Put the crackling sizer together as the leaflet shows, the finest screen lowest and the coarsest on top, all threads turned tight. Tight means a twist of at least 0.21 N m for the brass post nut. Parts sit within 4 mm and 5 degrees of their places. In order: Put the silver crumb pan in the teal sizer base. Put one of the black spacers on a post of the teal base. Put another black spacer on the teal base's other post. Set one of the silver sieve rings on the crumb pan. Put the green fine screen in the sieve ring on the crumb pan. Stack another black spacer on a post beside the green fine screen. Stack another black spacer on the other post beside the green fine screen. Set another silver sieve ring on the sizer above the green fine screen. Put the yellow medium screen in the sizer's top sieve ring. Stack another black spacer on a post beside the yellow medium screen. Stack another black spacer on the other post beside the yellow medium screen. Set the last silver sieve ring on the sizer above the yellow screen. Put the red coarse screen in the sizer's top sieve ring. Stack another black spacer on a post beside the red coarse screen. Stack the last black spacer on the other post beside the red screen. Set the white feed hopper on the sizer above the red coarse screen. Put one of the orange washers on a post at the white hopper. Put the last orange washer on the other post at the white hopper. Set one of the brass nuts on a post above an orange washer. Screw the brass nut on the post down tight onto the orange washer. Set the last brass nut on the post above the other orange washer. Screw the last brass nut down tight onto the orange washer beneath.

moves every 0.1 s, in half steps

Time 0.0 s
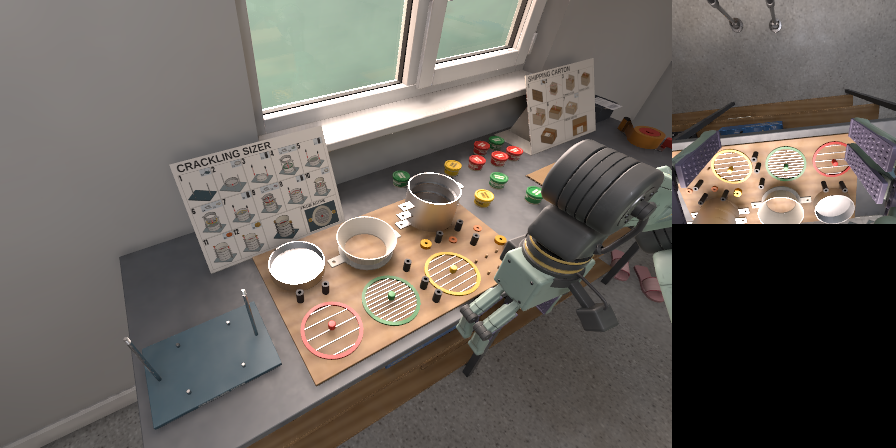C543 R567610315500600500407500462120e639591349

hold
R500494500
R500480500e500482500
R500464500e500464500
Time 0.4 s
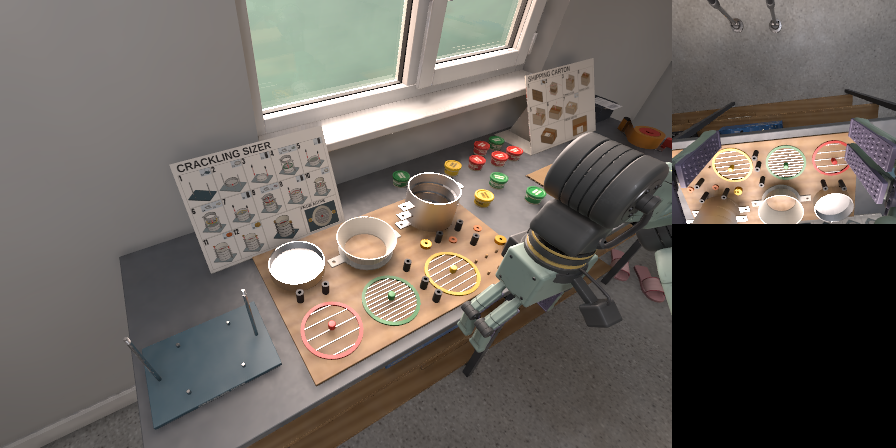C543 R567607315500600500407500462120e639590349

R500452500e500454500
R500452500e499454498
R500458500e500458500
R500472500e502468503
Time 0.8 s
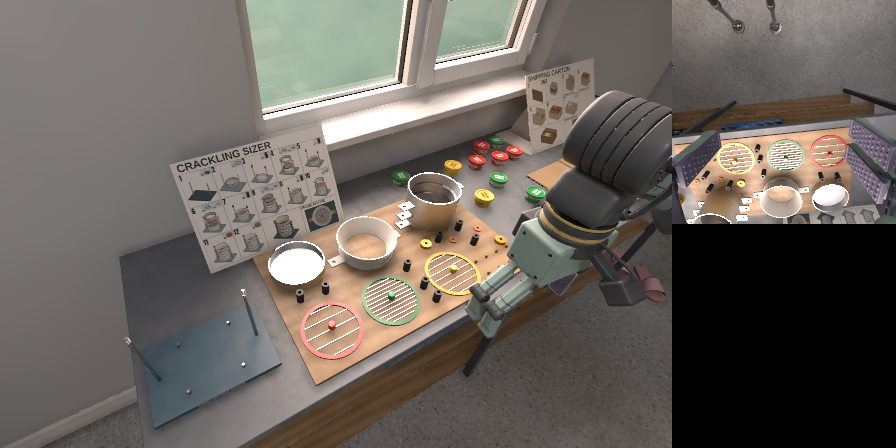C543 R567597315500600500407500462120e639580349

R500488500
hold
hold
hold
hold
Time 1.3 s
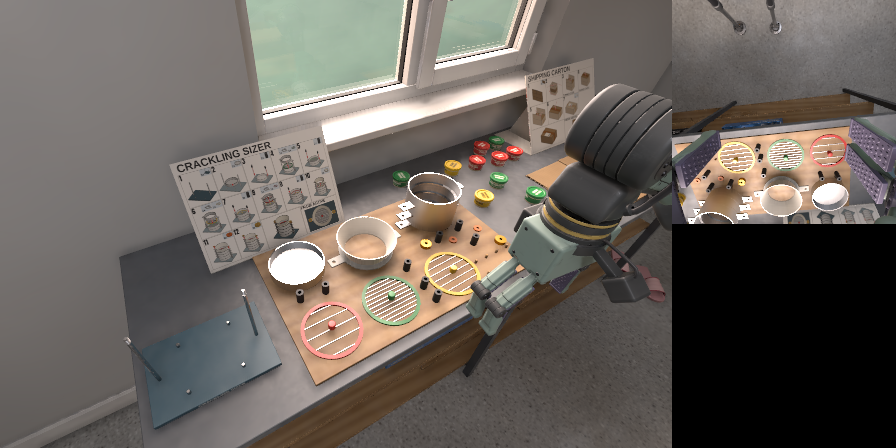C543 R567597315500600500407500462120e639578349

hold
B503504501
B507509502
B511515503
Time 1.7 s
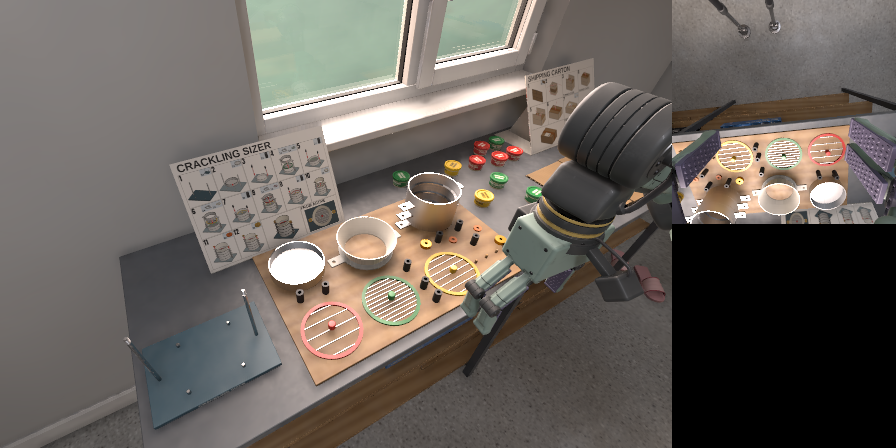C543 R564597315500600500407500462120e636578350

B514520504
B518525505
B521529506
B524533507
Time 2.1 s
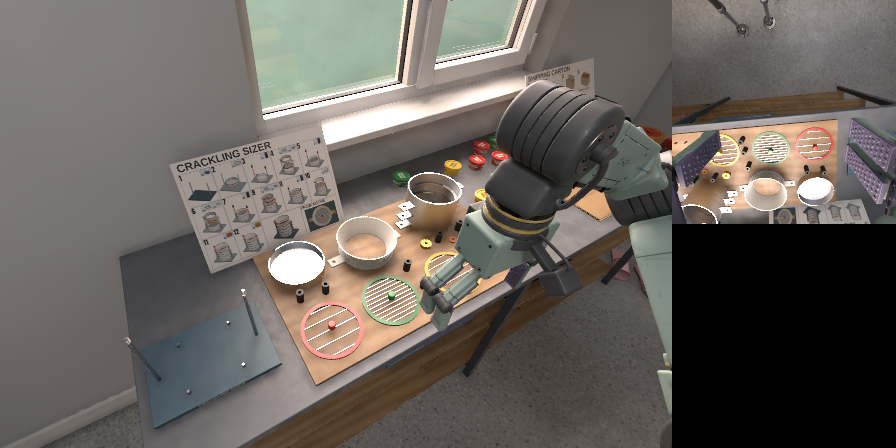C543 R550597317500600500408500461120e623578352

B526537508
B528540509
B529541509
B531543509
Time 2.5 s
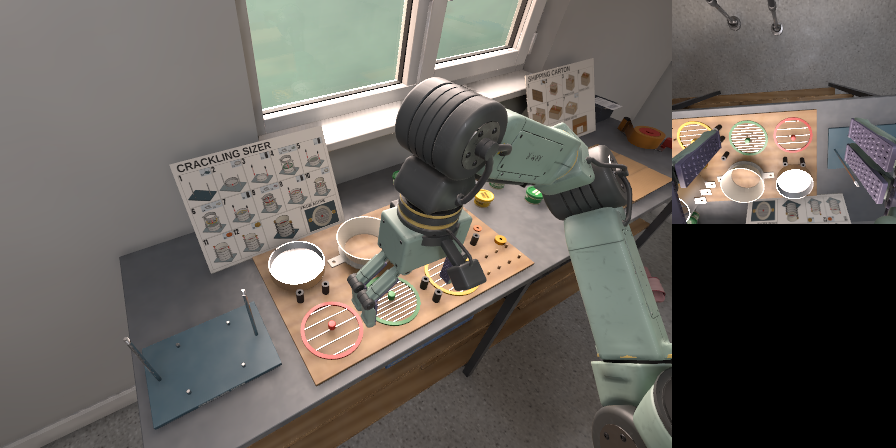C543 R527597318500600500409500458120e600578356

B531544509
B532544509
B531543509
B531543509
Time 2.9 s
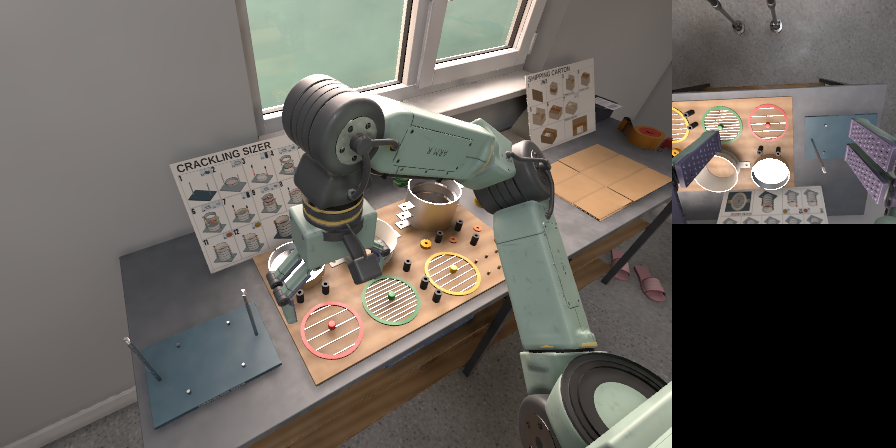C543 R502597320500600500410500456120e574578359

B529541509
B528539509
B526536508
B523532507
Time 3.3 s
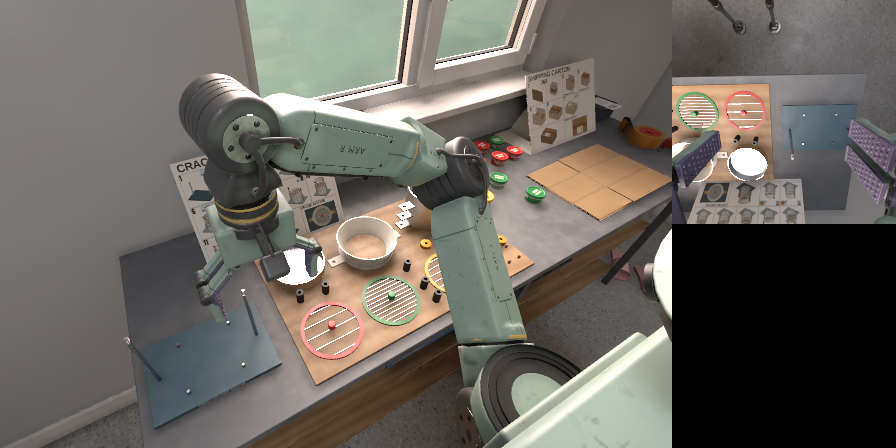C543 R480597320500600500411500454120e551578361

B520528506
B517524505
B514520504
B510514503
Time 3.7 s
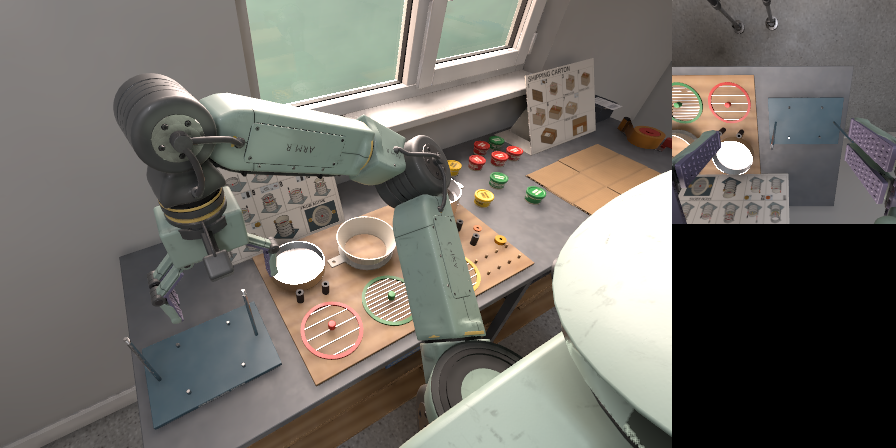C543 R467597320500600500412500452120e536578362

B506508502
hold
hold
hold
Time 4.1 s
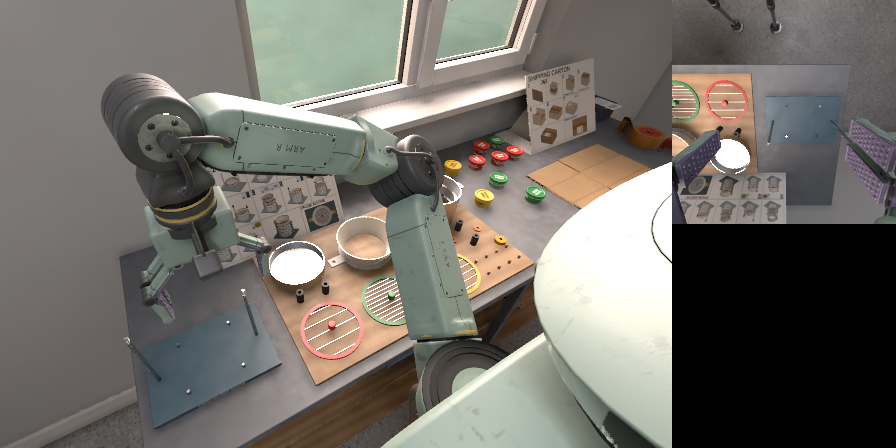C543 R466597320500600500412500452120e533578363

hold
hold
R505512514500506500460
R513528528500512500460
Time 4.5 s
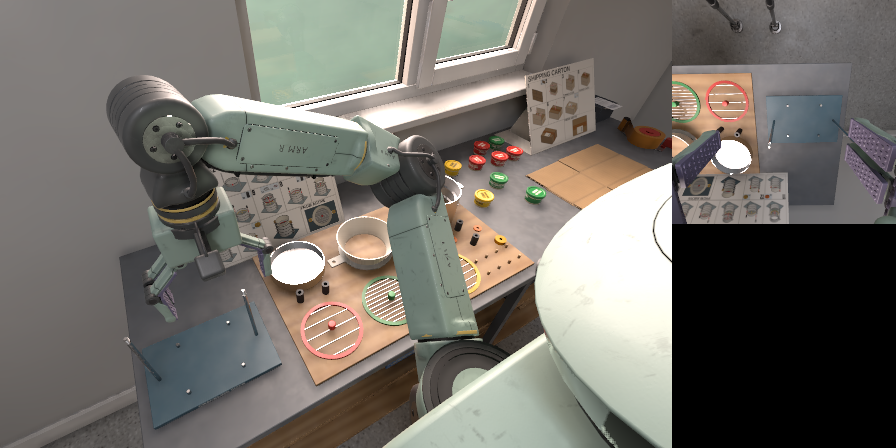C543 R466598322500600500411500455118e534579363

R521548549500520500460
R526562565500526500460
R531570574500530500460e580530517
R533570575500530500460e589516506
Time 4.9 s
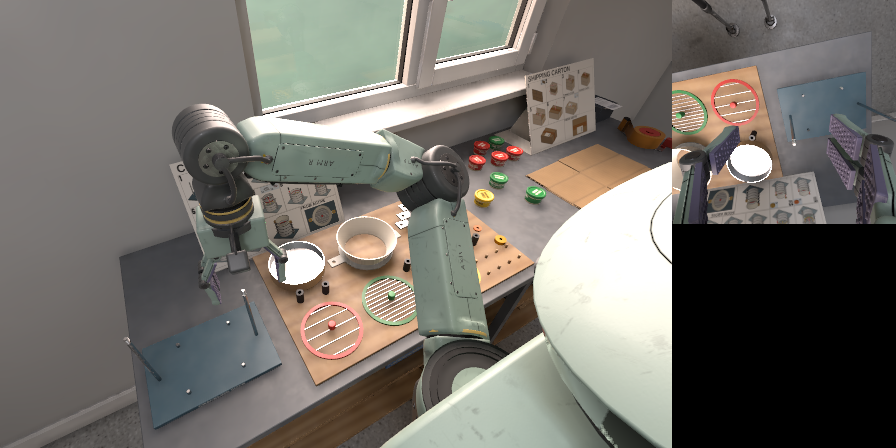C543 R472612336500600500404500473086e546586368

R535572576500530500460e584522505
R535572576500530500460
R533574578500530500460
R532574576500530500465e566524495
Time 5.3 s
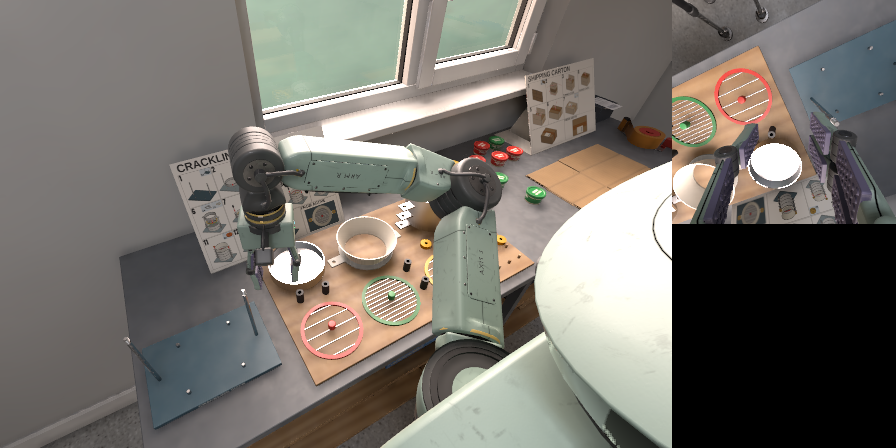C543 R479627352500600499400500494050e562593369

R532572576502532499500e565506487
R534572579503532500500e560512487
R533572578501532502500
R535574576500530500500
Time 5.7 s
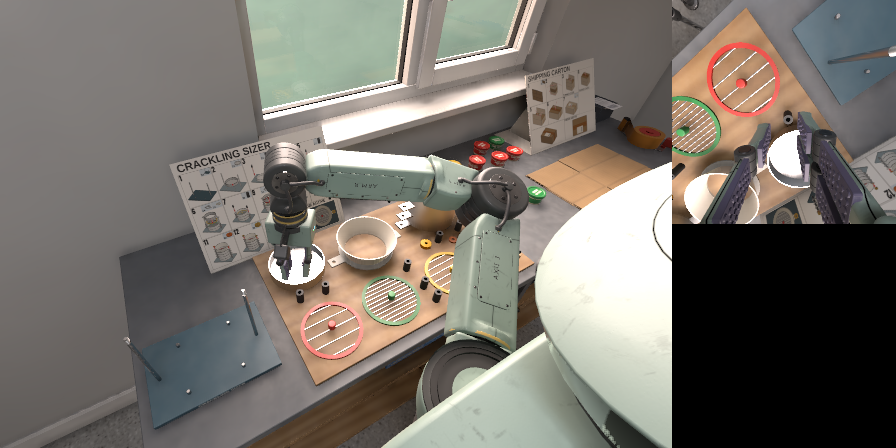C543 R486643368500600499402500517028e574596367

R533576578500532500500
R533574578503532500500
R533570575503530500500
R529564568500526500500
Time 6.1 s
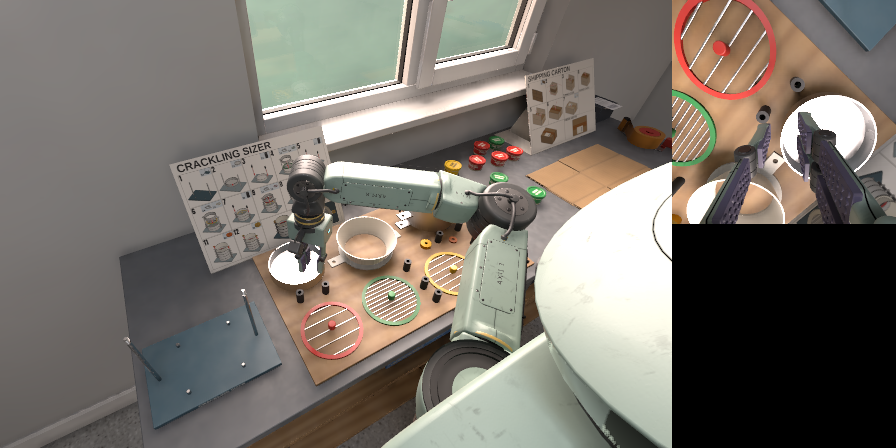C543 R493658384500600500408500538028e581605367

R522550553500522500500
R515536536503516500500
R508516517
R502504506
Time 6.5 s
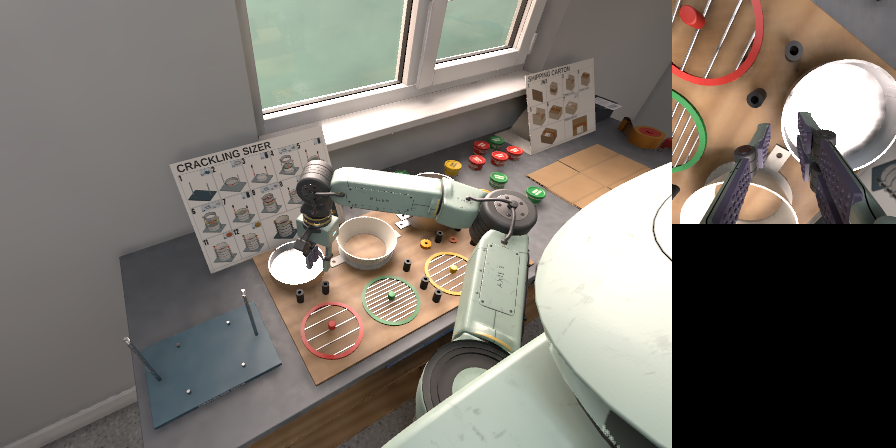C543 R496664390500600500412500547028e583608367

R500498500500500500500
hold
R500502500
R500514500
R499528498
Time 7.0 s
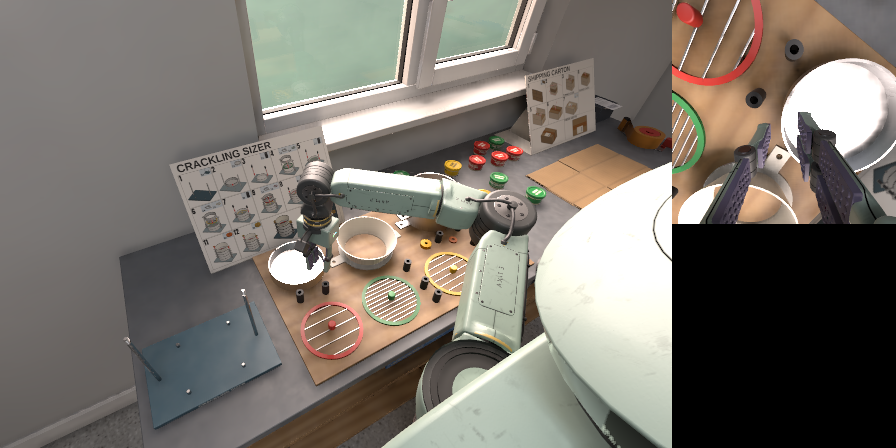C543 R496666390500600500412500547028e583609367

R499538498
R500542500
R500536500
R500530500
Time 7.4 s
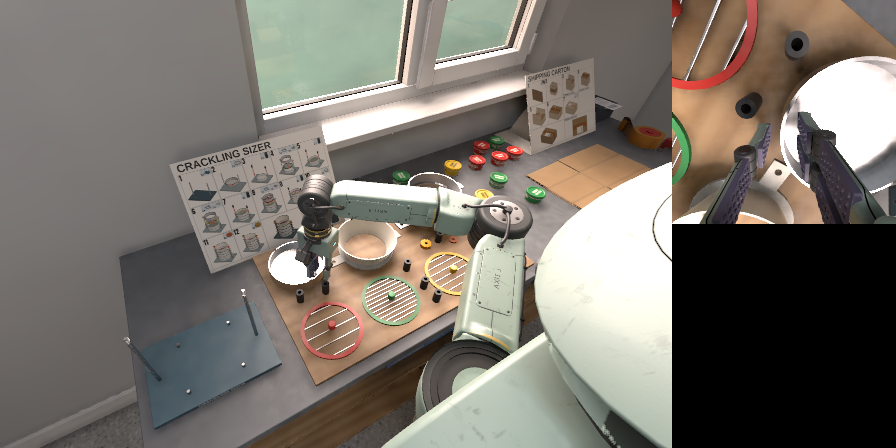C543 R496674390500600500412500547028e583613367

R500516500
R500506500
hold
hold
R501500502500500500472
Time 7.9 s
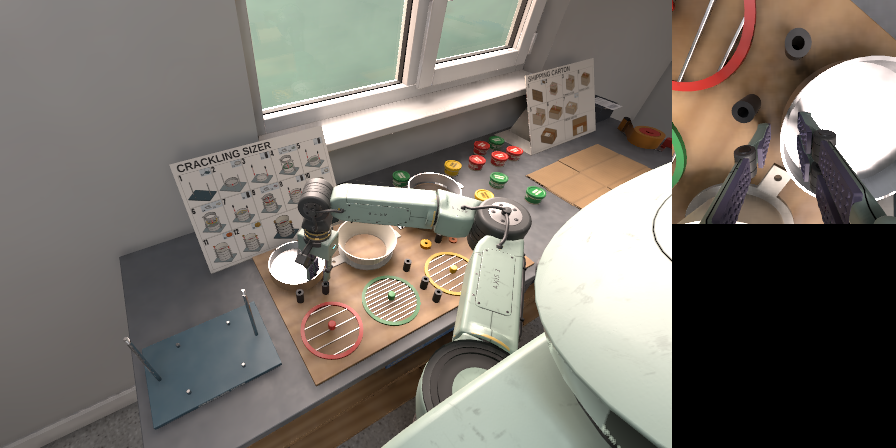C543 R496676390500600500412500547028e583614367

hold
hold
hold
hold
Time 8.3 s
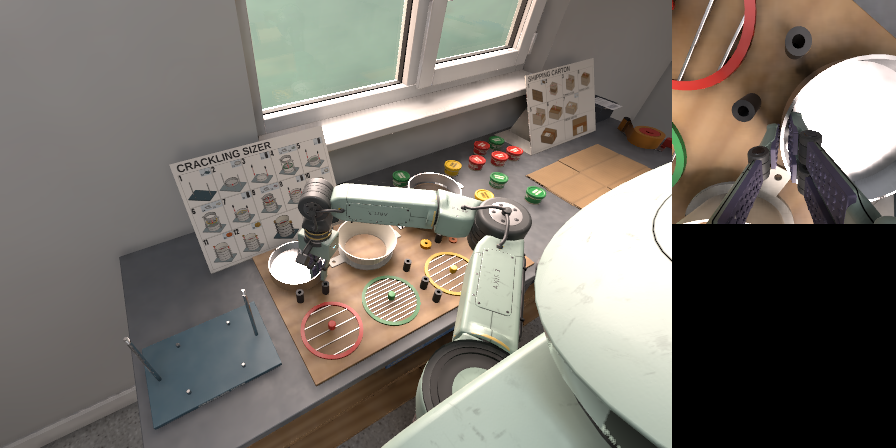C543 R496676390500600500412500547006e584614367

hold
hold
hold
hold
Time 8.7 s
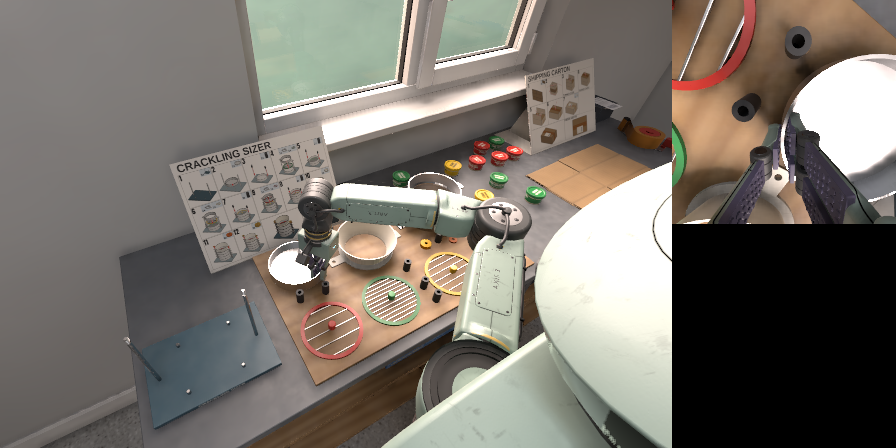C543 R496676390500600500412500547005e584614367

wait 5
R499496498
R499480498
R499458498500502500500
R493432490500508500500
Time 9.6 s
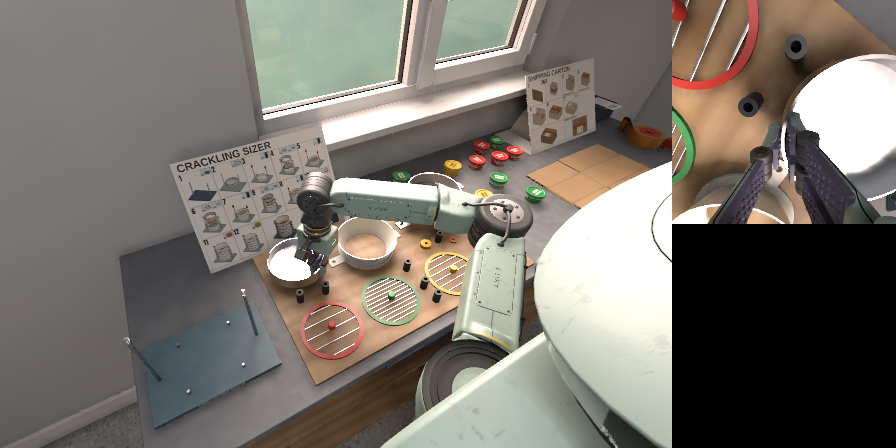C543 R496670390500600500412500548005e583612367

R482412479500514500500
R468404461500518500500
R458406447500520500500
R453414440500520500500
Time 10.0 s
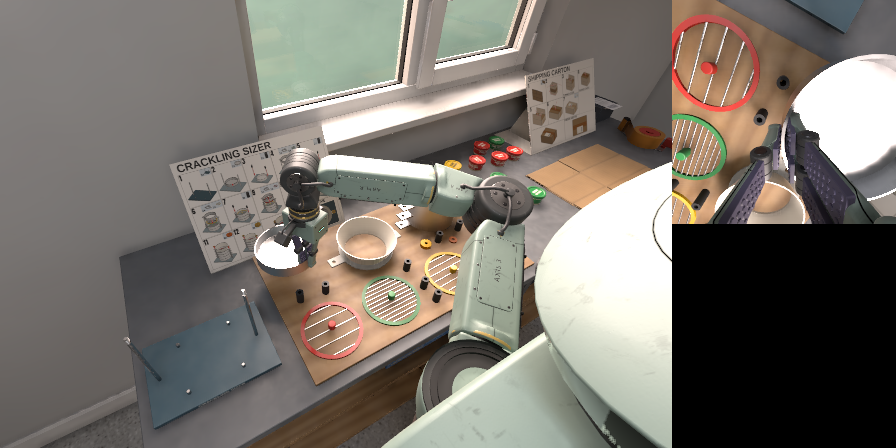C543 R489651381501600500419501559005e578601367

R451414437500520503500
R451414437500520503500
R451416437500520500500
R444422432500522500500
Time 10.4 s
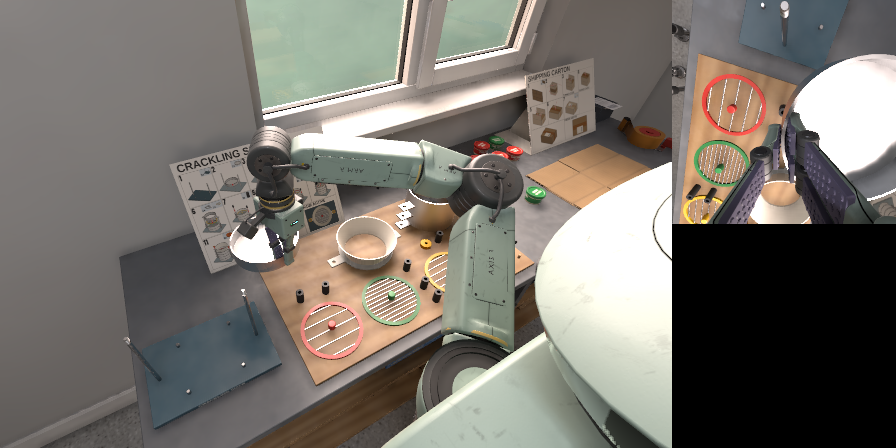C543 R480635370501600500428500569005e569589366

R439434425500522500500e436464498
R436454418501520502500e429484505
R431474411501520502500e424488505
R427488409500520503500e415498506
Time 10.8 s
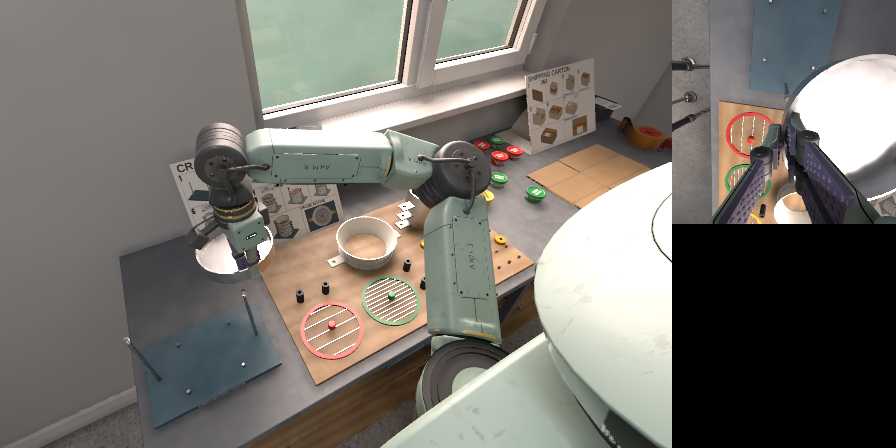C543 R465625350501600501441500581005e554583366

R427494409498520501500e410496500
R429500411498520501500e408502497
R429502408501522502500e404504492
R433512413501522502500e409504488
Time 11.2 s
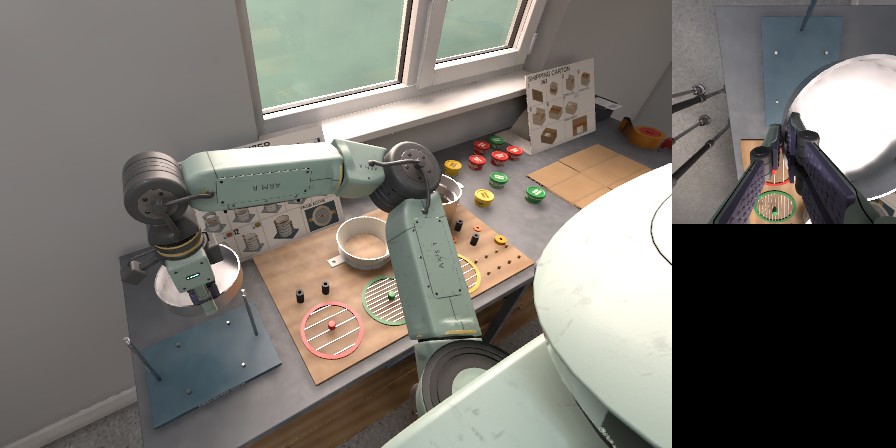C543 R450625331501600500454500589005e533583365

R439524421501520502500e414520492
R453552440500520503500e434534499
R471580464500520503500
R485600484500520503500
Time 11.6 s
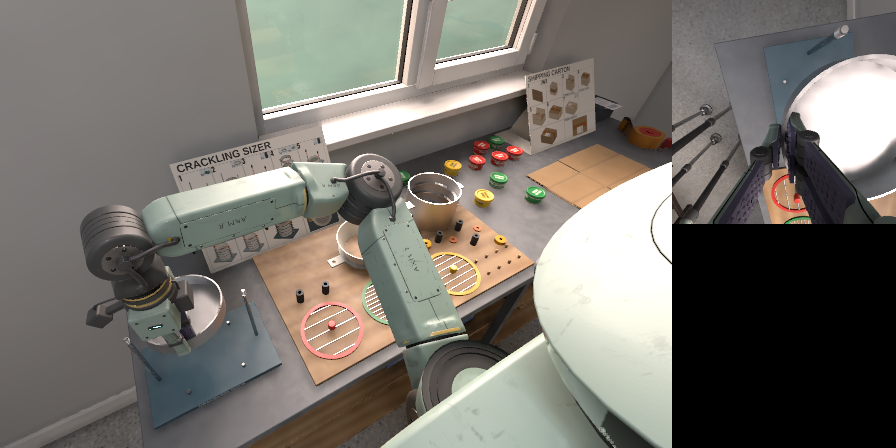C543 R441638320500600500468500595005e519588364

R494610492501522502500
R498610497500520500500
R499602498500518500500
R500580500501514502500
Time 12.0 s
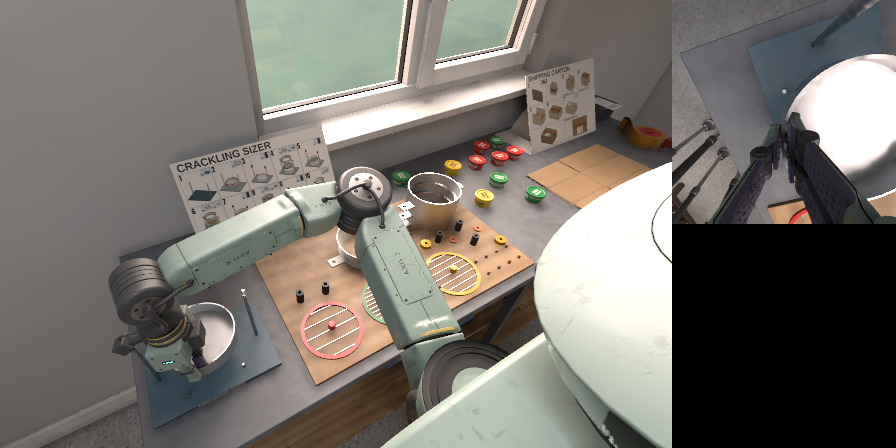C543 R440658319501600499480501598005e517596367

R502554499501510502500
R500526500
hold
hold
hold
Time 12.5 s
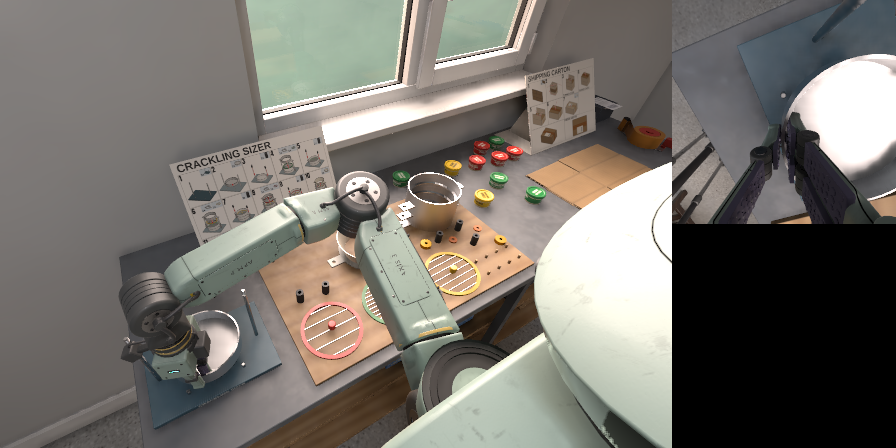C543 R440666319500600499484501599005e516599368

hold
R500512500504500502500
R500526500
R502532499506500501500
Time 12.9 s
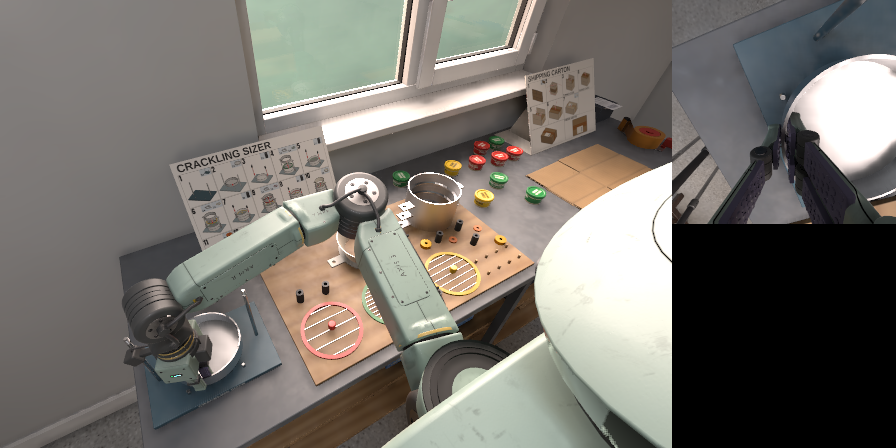C543 R440670319500600501484499599005e516600368

R501530502
R500524500
R500518500
R502512499
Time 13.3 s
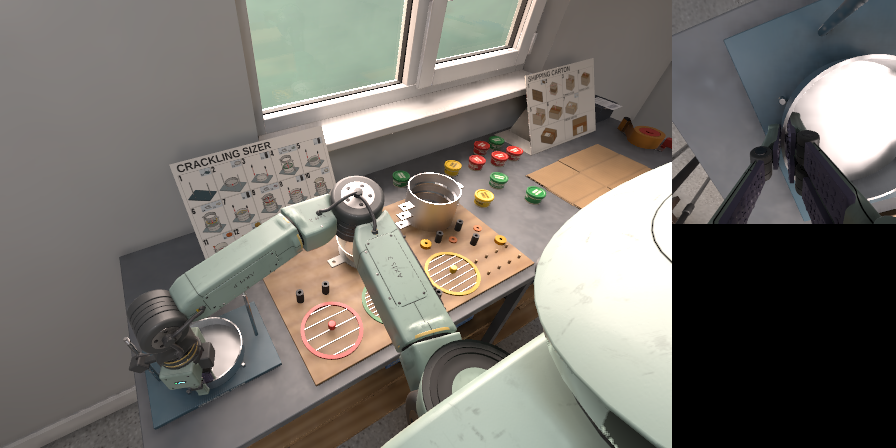C543 R440675319500600502485498599005e515602368

hold
hold
hold
R500500500500500500513
hold
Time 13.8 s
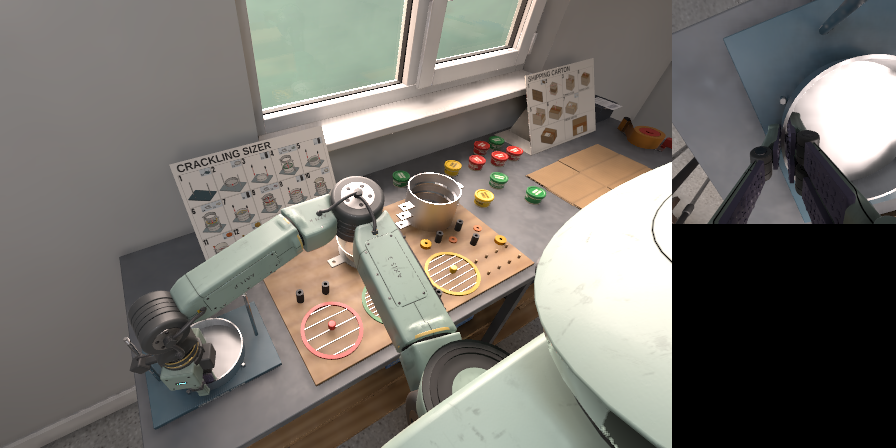C543 R440675319500600502484498599006e515602368

hold
hold
hold
hold
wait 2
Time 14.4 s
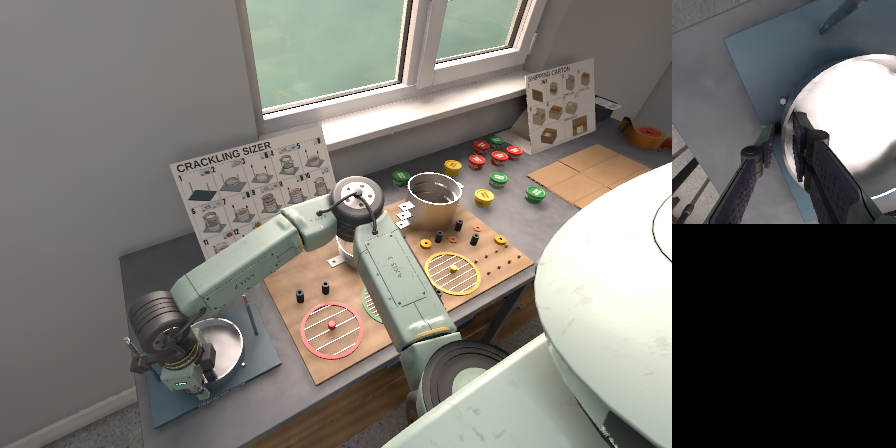C543 R440675319499600502485498599019e515602368

R500498500
R500482500
R501462502
R510440510499500506500
